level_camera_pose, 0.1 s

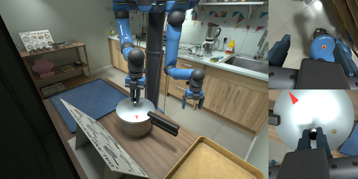R -3 423 574, -3 100 -9, -95 0 31, 17. L 366 580 691, 2 100 -7, -100 2 6, 94. Base. Camera 620, -1 54 84, 100 2 0
R499606393497600491405500531017 L591645423502600493400502506094 B500500500

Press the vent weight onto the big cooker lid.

R499605393496599490405499531040
